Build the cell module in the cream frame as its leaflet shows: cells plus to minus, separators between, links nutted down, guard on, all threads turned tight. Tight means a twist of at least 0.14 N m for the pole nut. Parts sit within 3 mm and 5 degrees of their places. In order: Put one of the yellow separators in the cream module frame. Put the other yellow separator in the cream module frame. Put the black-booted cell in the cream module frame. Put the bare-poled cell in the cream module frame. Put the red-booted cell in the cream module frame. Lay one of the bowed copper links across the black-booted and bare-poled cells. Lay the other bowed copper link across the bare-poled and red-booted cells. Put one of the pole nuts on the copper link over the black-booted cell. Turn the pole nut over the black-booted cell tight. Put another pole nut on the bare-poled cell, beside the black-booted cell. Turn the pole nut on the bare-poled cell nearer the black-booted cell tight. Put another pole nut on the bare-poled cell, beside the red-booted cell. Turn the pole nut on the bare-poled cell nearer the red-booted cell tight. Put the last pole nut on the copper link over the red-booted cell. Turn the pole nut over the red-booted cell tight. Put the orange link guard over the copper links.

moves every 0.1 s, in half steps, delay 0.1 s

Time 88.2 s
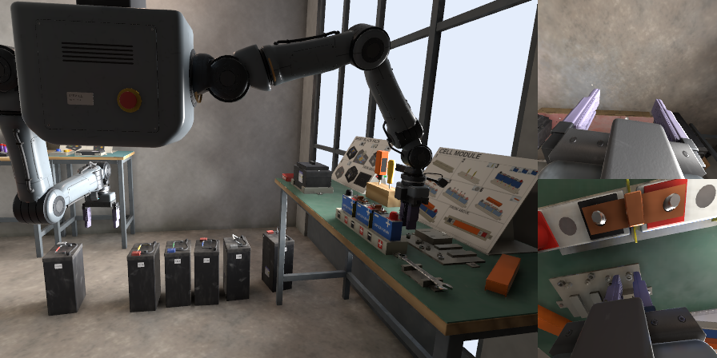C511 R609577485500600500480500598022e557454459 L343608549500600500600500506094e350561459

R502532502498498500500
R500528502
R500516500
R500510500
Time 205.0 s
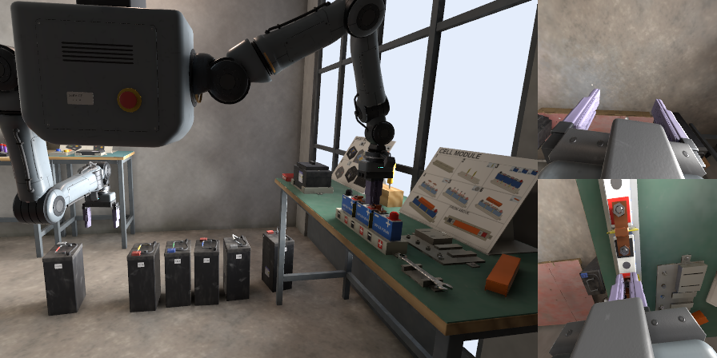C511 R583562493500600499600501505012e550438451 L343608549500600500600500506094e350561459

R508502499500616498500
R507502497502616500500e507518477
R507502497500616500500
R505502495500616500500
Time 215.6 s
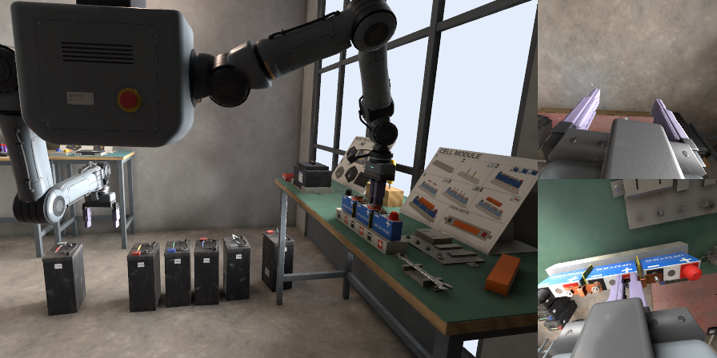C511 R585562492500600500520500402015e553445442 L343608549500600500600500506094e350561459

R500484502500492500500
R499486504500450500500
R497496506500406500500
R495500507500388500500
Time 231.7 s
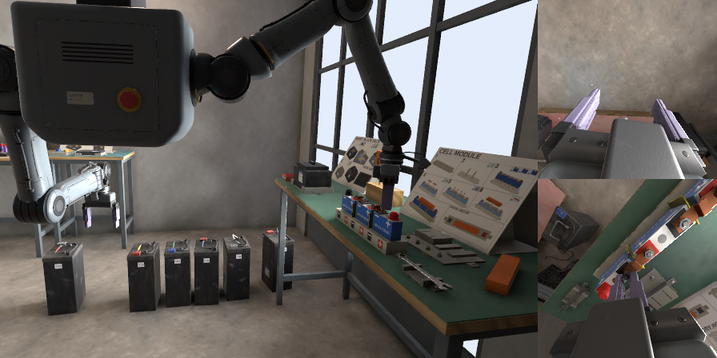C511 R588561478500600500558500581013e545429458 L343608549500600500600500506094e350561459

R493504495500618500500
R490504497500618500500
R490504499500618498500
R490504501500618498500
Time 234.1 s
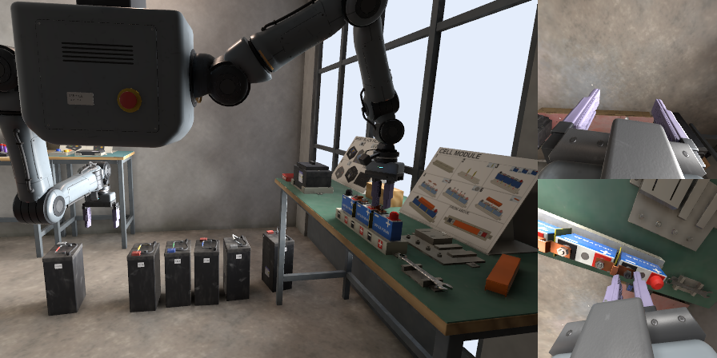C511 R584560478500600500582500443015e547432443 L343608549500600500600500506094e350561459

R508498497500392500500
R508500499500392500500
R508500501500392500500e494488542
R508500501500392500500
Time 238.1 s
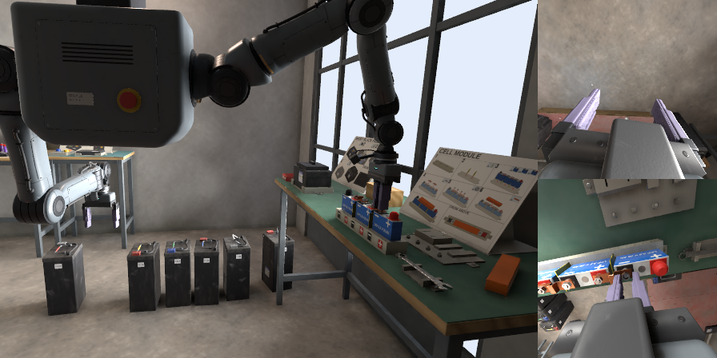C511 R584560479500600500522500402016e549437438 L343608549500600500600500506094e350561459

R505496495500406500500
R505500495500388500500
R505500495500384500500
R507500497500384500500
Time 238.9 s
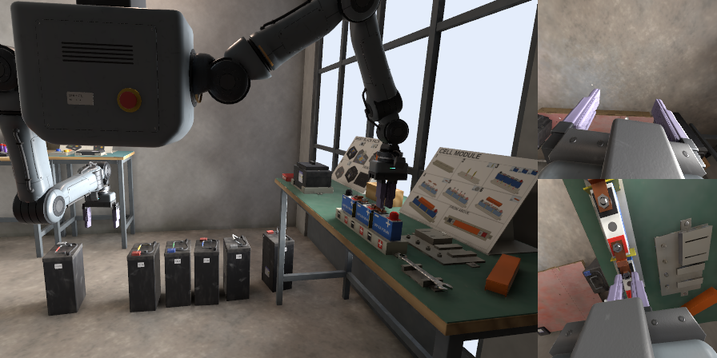C511 R587560478500600500594500534016e545429452 L343608549500600500600500506094e350561459

R507500505500384500500
R505500505500384500500
R503500505500384500500e490494545
R503500507500384500500
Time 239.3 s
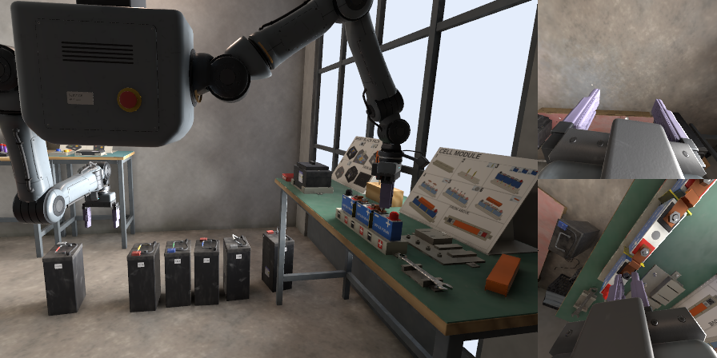C511 R588560479500600499532500595016e544428462 L343608549500600500600500506094e350561459

R501500506502392500500
R499506504502434500500
R500512500500478500500
hold
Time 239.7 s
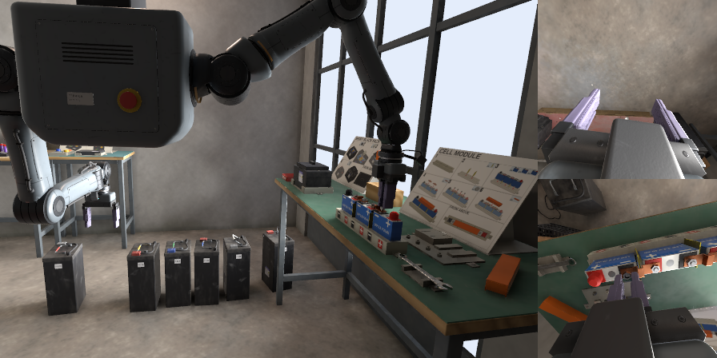C511 R588561480500600500480500598016e543428467 L343608549500600500600500506094e350562459

R500502500500500500484
hold
hold
hold
hold
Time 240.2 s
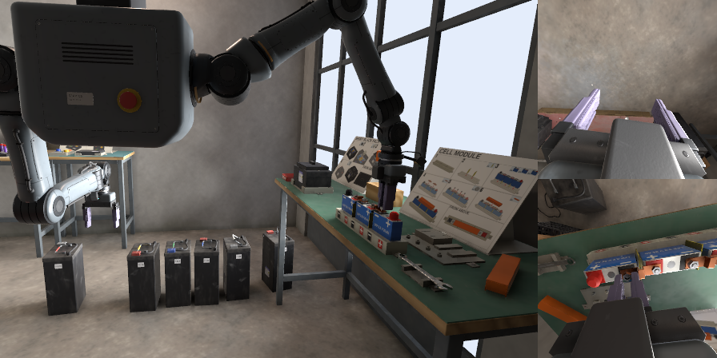C511 R588561480500600500480500598012e543429467 L343608549500600500600500506094e350562459

hold
R500500498500510500500
R501500496500550500500
R499500494500594500500e506500471
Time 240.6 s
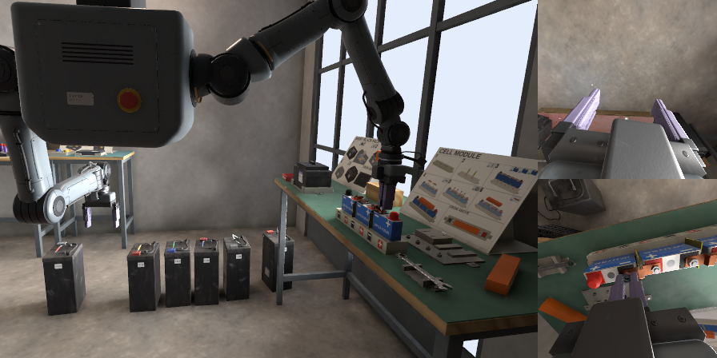C511 R588561479500600500497500600012e544429465 L343608549500600500600500506094e350562459

R497500493500612500500
R497502493500616500500
R495502495500616500500
R495502495500616500500
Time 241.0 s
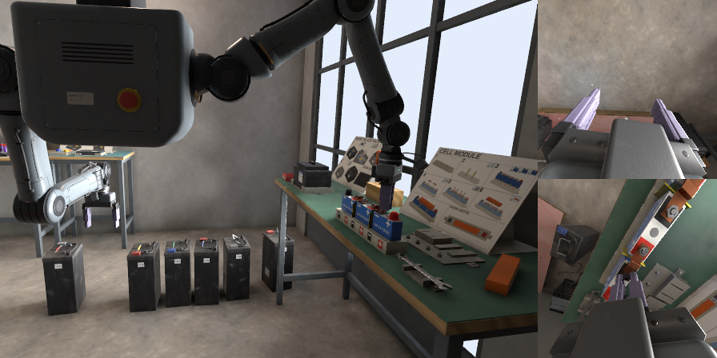C511 R587562478500600500575500566012e546430456 L343608549500600500600500506094e350561459

R492502497500616500500
R492502499500616500500e507510467
R494502501500616500500
R493502503500616500500
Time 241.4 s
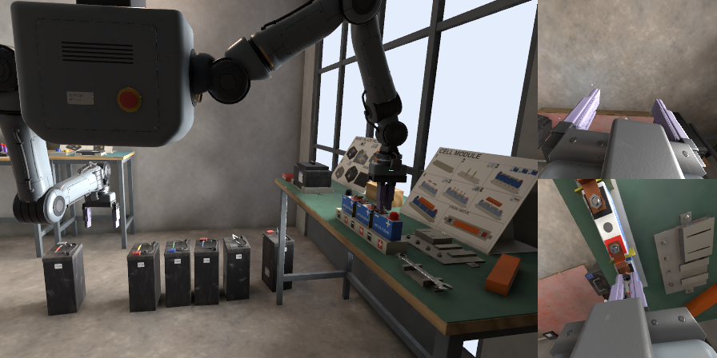C511 R586562477500600499598500482012e547432447 L343608549500600500600500506094e350561459

R493502505502616500500
R495502505502616500500
R497502508500616500500
R497502508500608500500
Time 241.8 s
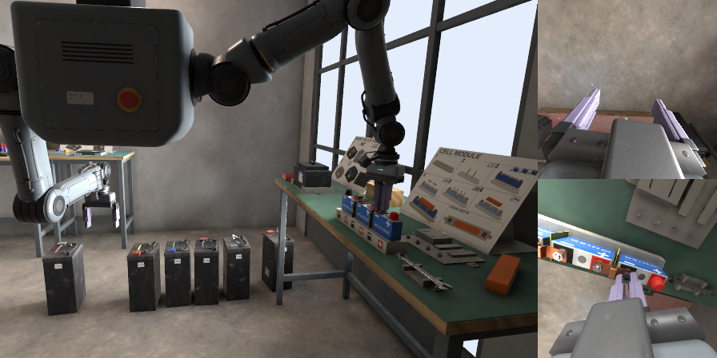C511 R584562478500600499547499412012e549437440 L343608549500600500600500506094e350561459

R499502506502566500500e502510488
R502502502502522500500
hold
hold
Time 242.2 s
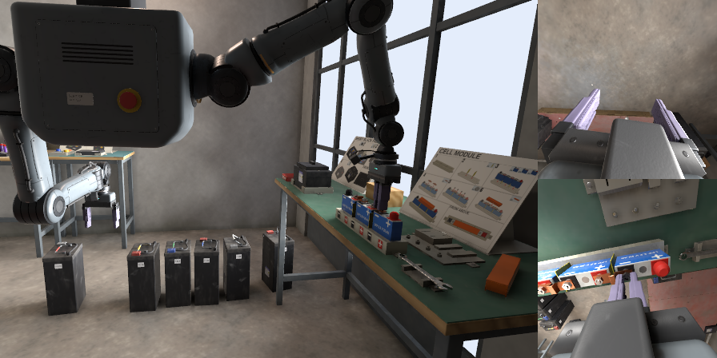C511 R584562479500600500519500402012e549438438 L343608549500600500600500506094e350562459

R502502500500498498510
R502502500500498498504
R502500500
R502494500
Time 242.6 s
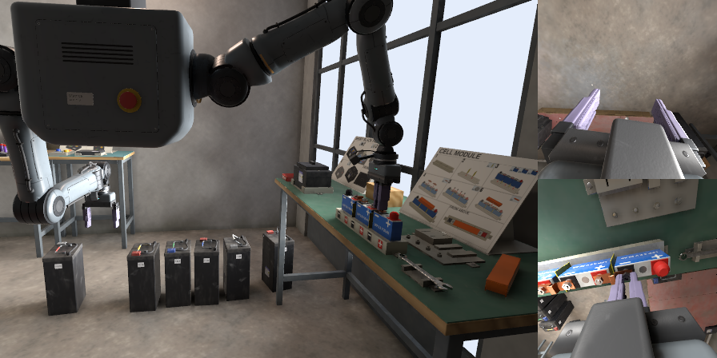C511 R584562478501600499519499402022e549438438 L343608549500600500600500506094e350562459

R499490504502490500500
R500490500500450500500
R503496494500406500500
R505500493500388500500
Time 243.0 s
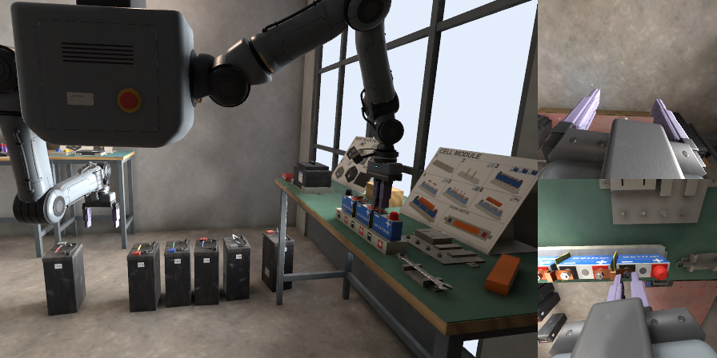C511 R584560478500600500554500416016e548435440 L343608549500600500600500506094e350562459

R507500495500384500500
R507500497500384500500
R508500497500384500500e492480539
R508500499500384500500e493482546
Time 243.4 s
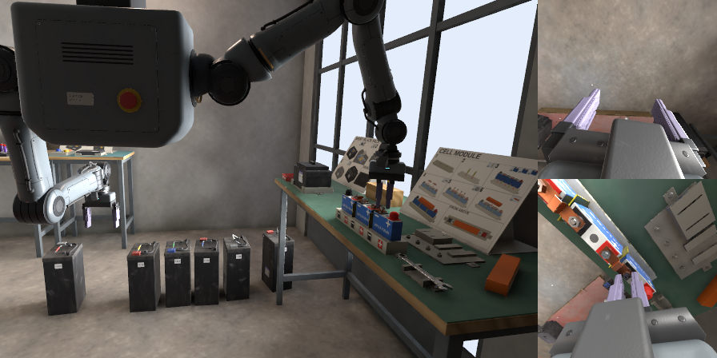C511 R586560477500600500599500490016e546431448 L343608549500600500600500506094e350561459

R506500501500384500500
R506500503500384500500
R508500503500384500500
R505500505500384500500
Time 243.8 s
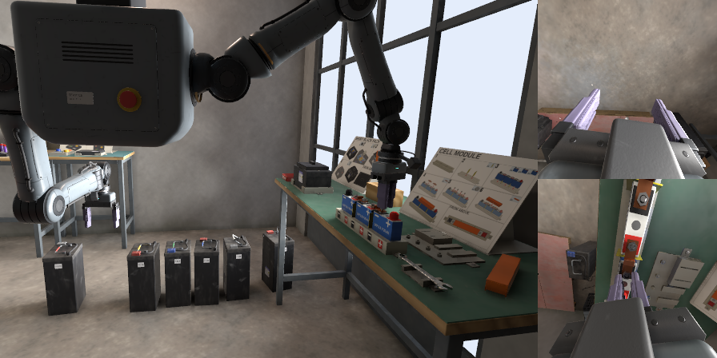C511 R587560478500600500570500572016e545429457 L343608549500600500600500506094e350561459

R503498507500384500500
R503498507500384498500e489494549
R501502506500392498500
R499508504500434500500
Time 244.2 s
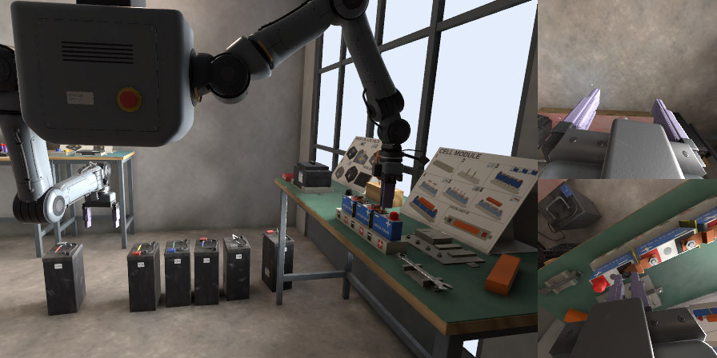C511 R588560479501600500490500599016e543427467 L343608549500600500600500506094e350561459

R500510502500478500500
R500508500
R500504498500500500484
hold
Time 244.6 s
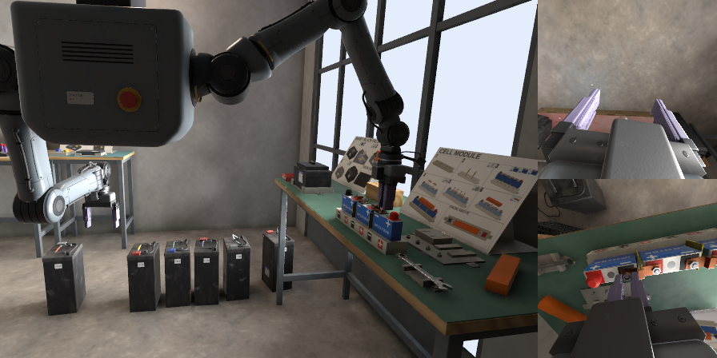C511 R588562479500600500480500598016e543429468 L343608549500600500600500506094e350561459

hold
hold
hold
hold
R500500498500510500500
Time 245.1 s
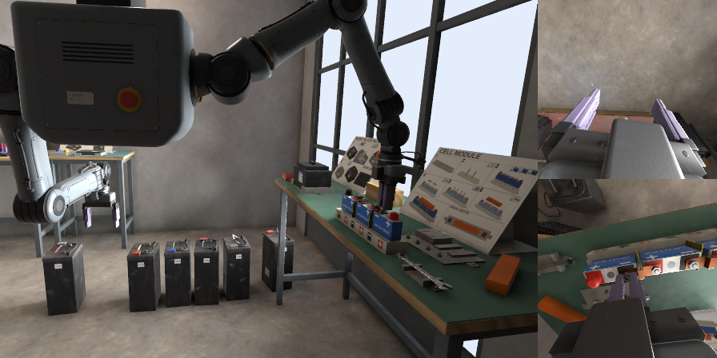C511 R588562480500600500480500598012e543429468 L343608549500600500600500506094e350561459

R501500496500550500500
R499500494500594500500
R497500493500612500500
R497500493500616500500e508506461
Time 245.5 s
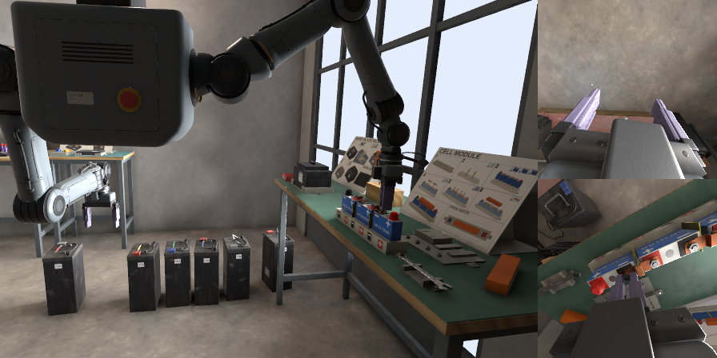C511 R588562479501600500529500596012e545429460 L343608549500600500600500506094e350561459

R495500495500616500500
R494500497502616500500
R494500499502616500500
R492500499500616500500e505510464
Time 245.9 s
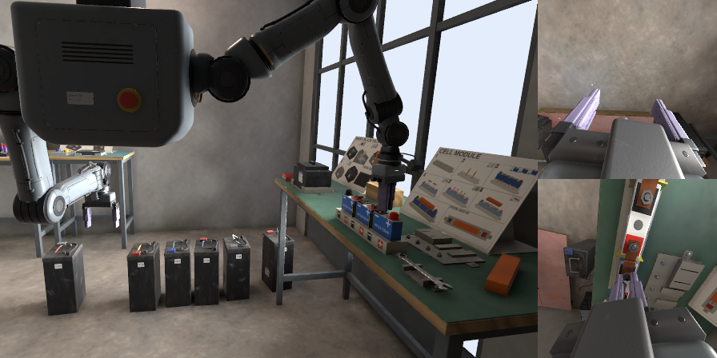C511 R587562477501600500593499537012e547431451 L343608549500600500600500506094e350561459

R494500501502616500500e505512468
R493500503502616500500
R495500505500616500500
R495500507502616500500
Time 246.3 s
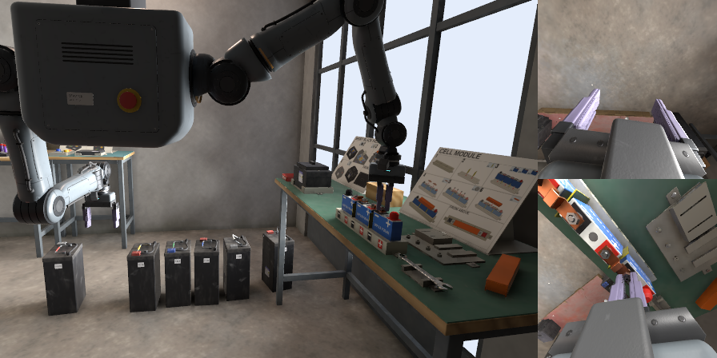C511 R585562478500600499587499451012e548434444 L343608549500600500600500506094e350562459

R497500508502616500500
R499500508502608500500
R499500506500566498500
R502500502500522498500
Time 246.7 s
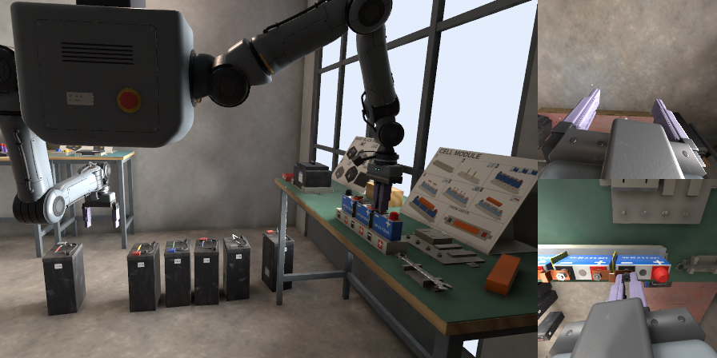C511 R584562479500600500523500403012e549438438 L343608549500600500600500506094e350562459

hold
hold
R502500500500500500510
R502500500500500500504
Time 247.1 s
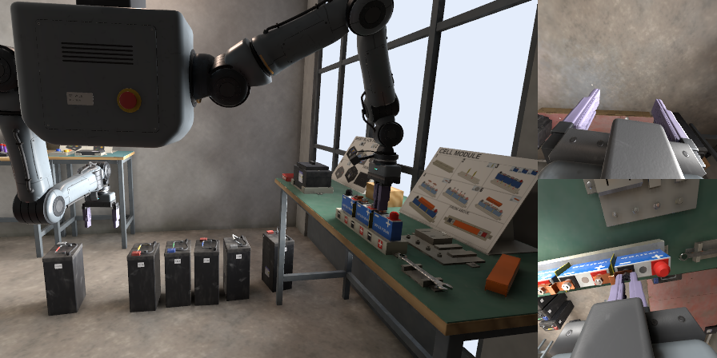C511 R584562479500600500519500402012e549439438 L343608549500600500600500506094e350562459

hold
R502494500
R499488504502490500500
R500488500500450500500e492478513
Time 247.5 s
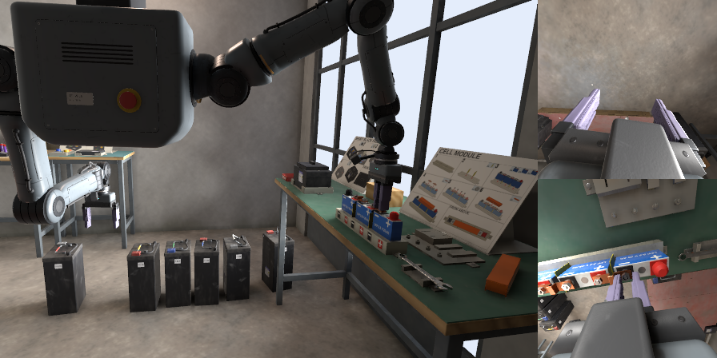C511 R584561479500600500522500403016e549438437 L343608549500600500600500506094e350562459

R503496494500406500500e492474527
R505500495500388500500
R505500495500386500500
R505500497500384500500
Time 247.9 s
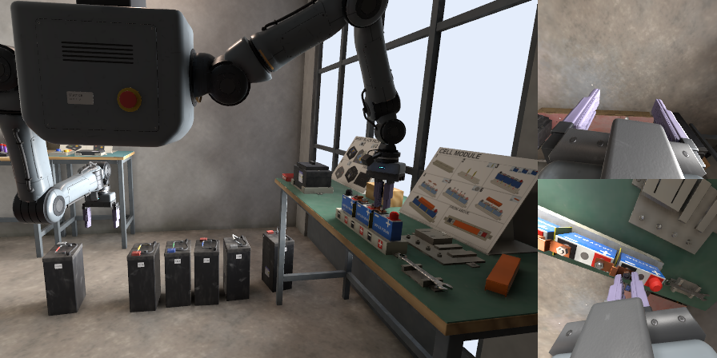C511 R585560478500600500585500448016e547433444 L343608549500600500600500506094e350561459

R507500497500384500500
R508498499500382500500e492484541
R508498501500384500500e492486543
R508500503500384500500e492490541
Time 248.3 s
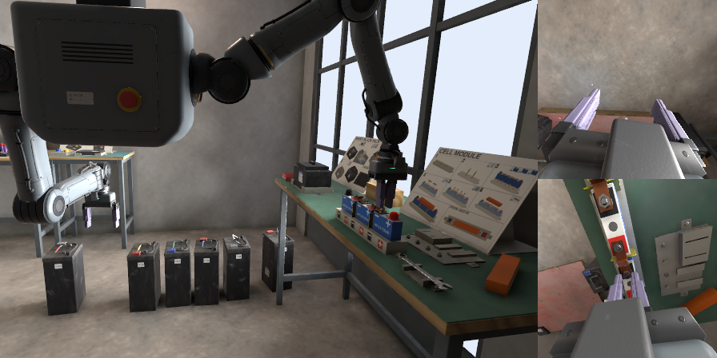C511 R587560478500600500594500534016e545429452 L343608549500600500600500506094e350561459

R505500505500384500500e492492541
R505500505500384500500
R505500507500384500500
R503500505500384500500
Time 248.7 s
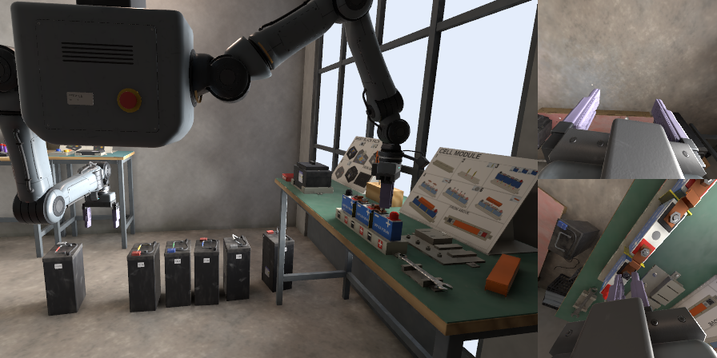C511 R588560479500600500532500595016e544428461 L343608549500600500600500506094e350562459

R501500504500392500500e491496545
R499508504502434500500
R500514502502478500500
hold
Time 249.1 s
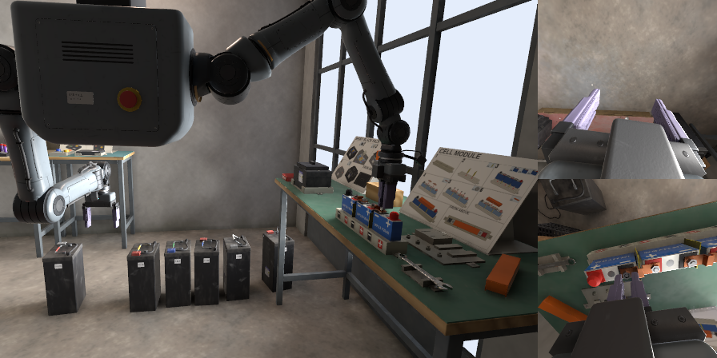C511 R588562480500600500480500598016e543429467 L343608549500600500600500506094e350561459

R500502500500502500484
hold
hold
hold
